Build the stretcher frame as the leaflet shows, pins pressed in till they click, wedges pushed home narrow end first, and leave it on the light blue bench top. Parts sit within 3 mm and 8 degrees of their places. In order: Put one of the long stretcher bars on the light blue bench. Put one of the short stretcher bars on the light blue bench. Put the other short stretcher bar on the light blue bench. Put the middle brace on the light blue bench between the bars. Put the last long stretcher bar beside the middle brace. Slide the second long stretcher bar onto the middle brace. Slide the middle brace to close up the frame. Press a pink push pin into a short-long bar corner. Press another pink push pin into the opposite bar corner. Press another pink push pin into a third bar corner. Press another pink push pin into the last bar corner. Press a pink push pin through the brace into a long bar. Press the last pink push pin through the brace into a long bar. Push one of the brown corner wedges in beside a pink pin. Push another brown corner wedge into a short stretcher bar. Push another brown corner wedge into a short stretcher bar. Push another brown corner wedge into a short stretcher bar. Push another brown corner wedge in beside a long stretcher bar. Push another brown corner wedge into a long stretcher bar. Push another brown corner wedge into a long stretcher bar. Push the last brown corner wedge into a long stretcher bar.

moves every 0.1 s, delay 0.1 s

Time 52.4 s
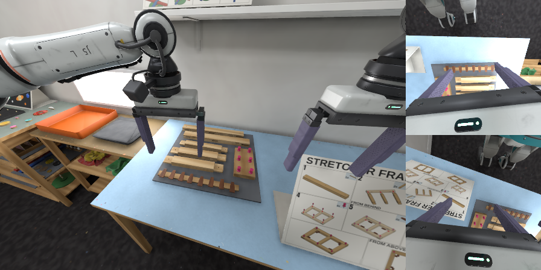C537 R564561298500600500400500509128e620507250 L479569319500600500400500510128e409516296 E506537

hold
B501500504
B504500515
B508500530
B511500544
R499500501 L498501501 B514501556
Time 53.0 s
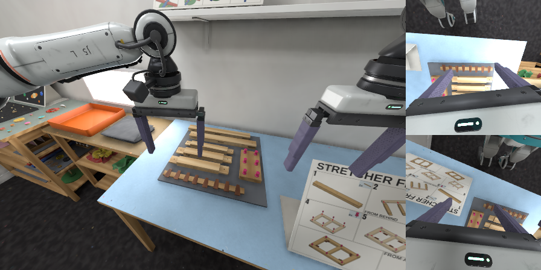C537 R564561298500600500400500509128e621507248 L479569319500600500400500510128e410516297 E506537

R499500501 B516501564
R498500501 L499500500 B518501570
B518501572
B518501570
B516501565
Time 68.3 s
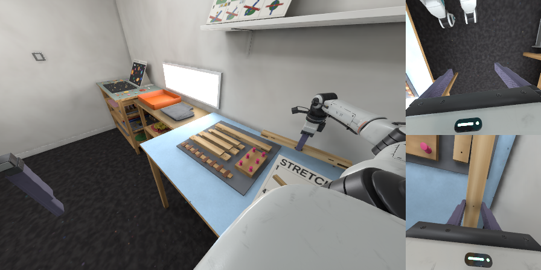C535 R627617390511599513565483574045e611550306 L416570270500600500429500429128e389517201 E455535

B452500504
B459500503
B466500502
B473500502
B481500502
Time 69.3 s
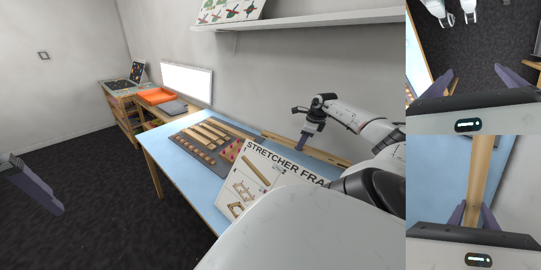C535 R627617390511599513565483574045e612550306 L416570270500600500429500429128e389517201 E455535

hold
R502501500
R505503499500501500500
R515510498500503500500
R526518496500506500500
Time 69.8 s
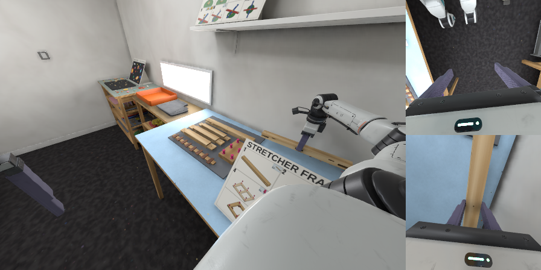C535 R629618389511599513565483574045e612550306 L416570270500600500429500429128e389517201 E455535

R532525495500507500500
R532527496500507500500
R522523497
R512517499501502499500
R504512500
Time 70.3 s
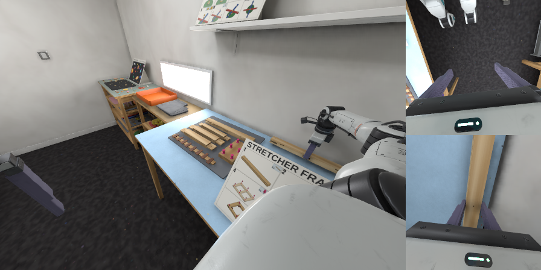C535 R643631387512599512573484567045e609551310 L416570270500600500429500429128e389517201 E455535

R501508500e498507501
R500504500e499505501
R500502499
hold
hold
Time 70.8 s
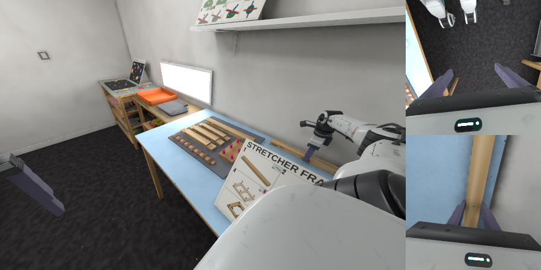C535 R644635387512599512573483566045e608553311 L416570270500600500429500429128e389517201 E455535

hold
R500500501500500500514
hold
hold
hold
hold
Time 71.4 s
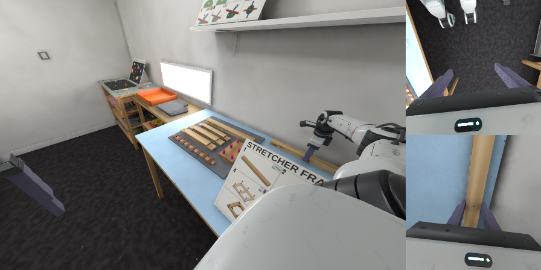C535 R644635387512598512573483566045e608553311 L416570270500600500429500429128e389517201 E455535

hold
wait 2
R500498499
R499496499
R498488498
R496480497500500500496
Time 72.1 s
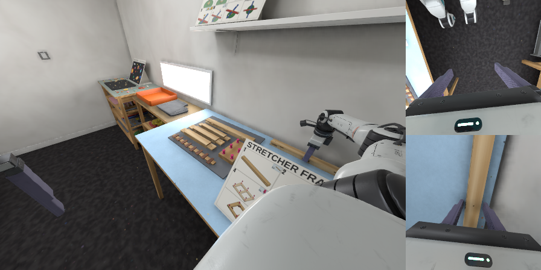C535 R643634387512598512573483566059e608552311 L416570270500600500429500429128e389517201 E455535

R490476496499499500500
R481476495499497501500
R466482494498494501500
R453489492498492500500e508502486
R444494492497490500500e505503488
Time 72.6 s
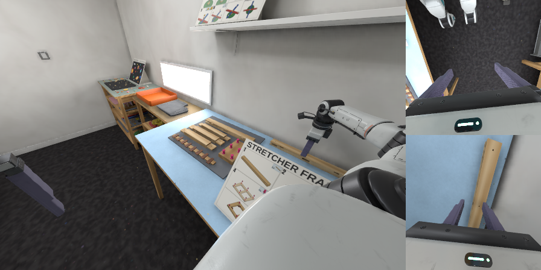C535 R632622385511599511569484571055e613550304 L416570270500600500429500429128e389517201 E455535

R440496492497489501500e502501496
R438497492497489502500e500499500
R438497491496489502500e497499506
R439497491496489502500e495497511
R440498492497489502500e494498512
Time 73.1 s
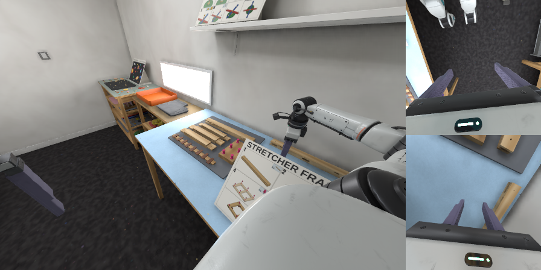C535 R599619380509599509553488584055e614550301 L416570270500600500429500429128e389517201 E455535

R446498492497490501500
R456497494498492501500
R473499496499495501500
R487500498499498501500
R495500499499499501500
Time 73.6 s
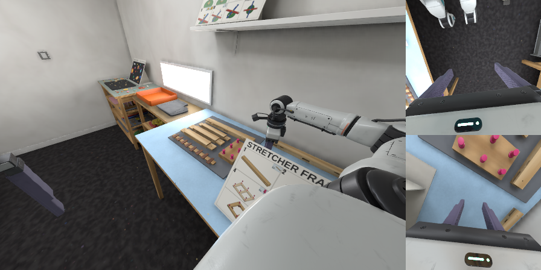C535 R578618377507600507541491591055e611548307 L416570270500600500429500429128e389517201 E455535

hold
hold
hold
B503500500
B509500499
B517500498
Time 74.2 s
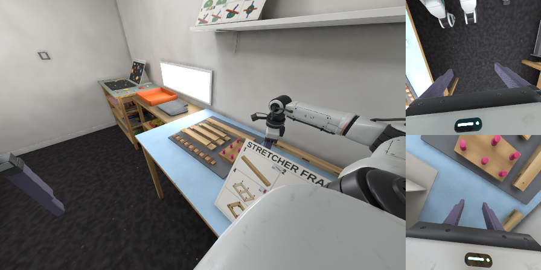C535 R576618376506600506540492591055e610548308 L416570270500600500429500429128e389517202 E455535

B526500497
B535500496
B544500494
B550500493
B556499493
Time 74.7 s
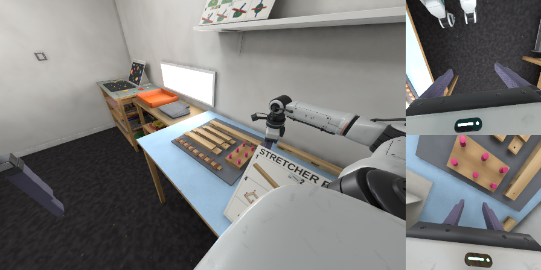C535 R576618376506600506540492591055e609548310 L416570270500600500429500429128e387517204 E455535

B561499493
B564500492
B567500492
B568499492
B569499492
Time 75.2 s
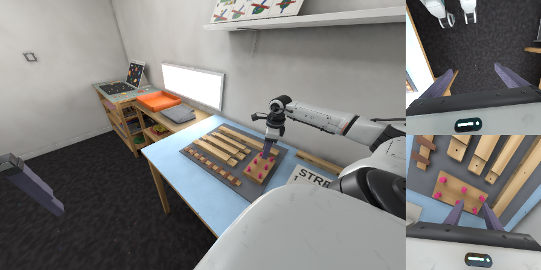C535 R576618376506600506540492591055e611548308 L416570270500600500429500429128e389517201 E455535

B568500492
B565500492
B561499492
B557499493
B551500494
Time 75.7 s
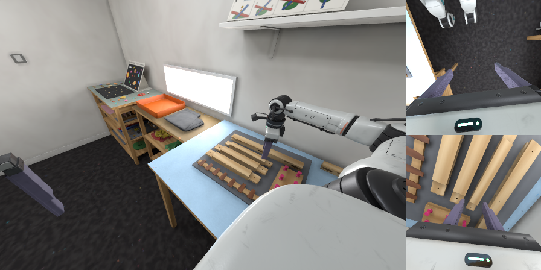C535 R576618376506600506540492591055e611548308 L416570270500600500429500429128e390517201 E455535

B544500494
B537500495
B529500497
B520500498
B511500498
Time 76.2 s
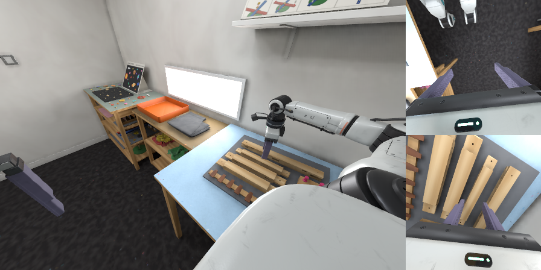C535 R576618376506600506540492591055e611548308 L416570270500600500429500429128e389517201 E455535

hold
hold
hold
hold
hold
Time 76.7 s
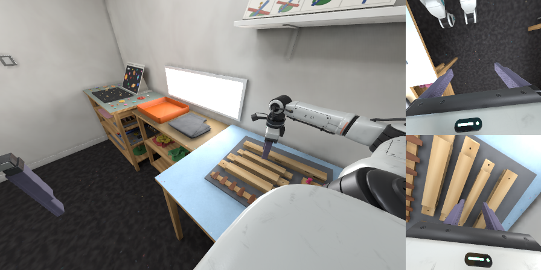C535 R576618376506600506540492591055e611548308 L416570270500600500429500429128e389517202 E455535

R498500499500501500500
R494499498500503501500
R483496494499507502500
R472494489498512503500
R465494486497514504500
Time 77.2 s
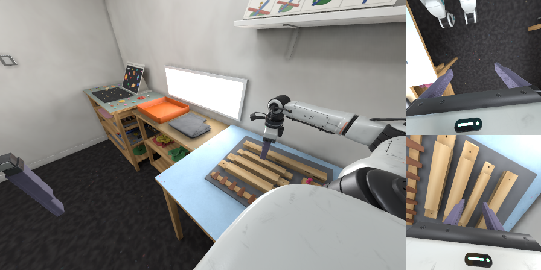C535 R573618375505600505545493589055e610548309 L416570270500600500429500429128e389517201 E455535

R464496487497515504500
R474500491497511503500
R486503495498506502500
R495503498
hold
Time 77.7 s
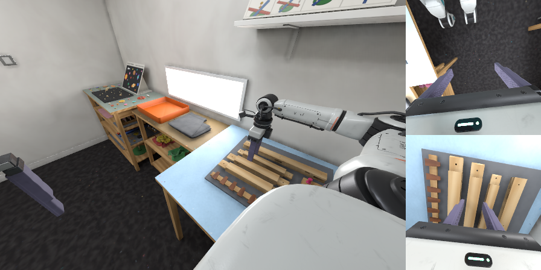C535 R558616369500600500563500577055e607546313 L416570270500600500429500429128e389517201 E455535

hold
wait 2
R500502501
R499505501
R498513502500499500500
R498521502
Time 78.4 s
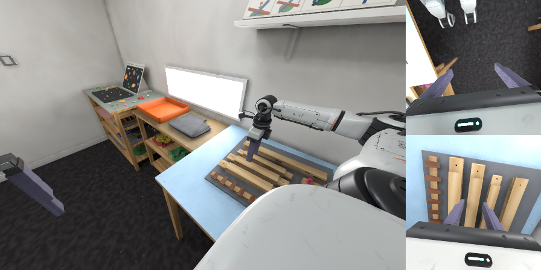C535 R557618369500600500564500577055e607546313 L416570270500600500429500429128e389517201 E455535

R499526501
R499526501e497502503
R500522501501500500500
R500517501
R500512500
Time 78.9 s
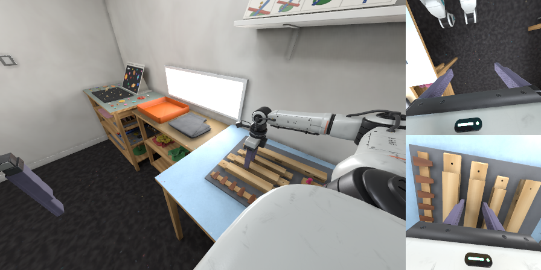C535 R557630370500600500563500578055e605546316 L416570270500600500429500429128e389517201 E455535

R500508500
R500505500
hold
hold
R500499500500500500460
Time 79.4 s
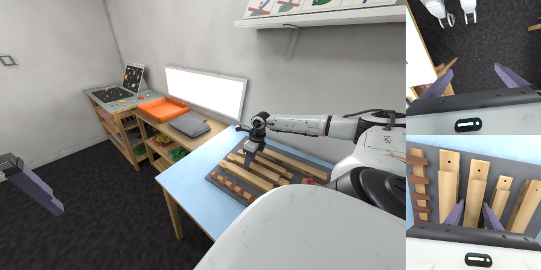C535 R557634370500600500563500578055e605545316 L416570270500600500429500429128e389517201 E455535

R500499500500500500460
R500500500500500500460
hold
hold
R500500500500500500490
R500500500500500500490
R500500500500500500490
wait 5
R500498500
R500495500
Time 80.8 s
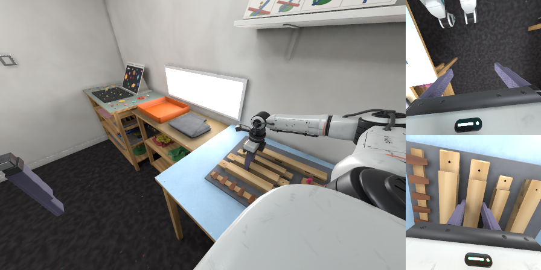C535 R557634370500600500563500578045e605545316 L416570270500600500429500429128e389517201 E455535

R500487500
R500478500
R500471499
R503468498500502500500
R513473495500507500500
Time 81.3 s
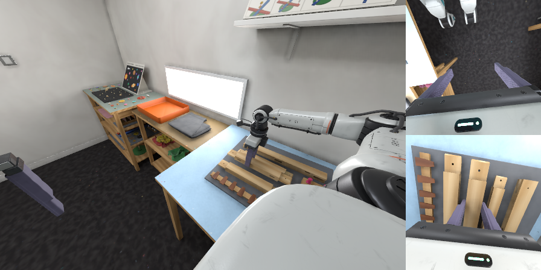C535 R557627370500600501563500578045e606546314 L416570270500600500429500429128e389517201 E455535

R524480492499513500500e512510481
R538490487499521500500
R549498482499527500500
R556501480499531499500e518511460
R557501480500532499500e515511459
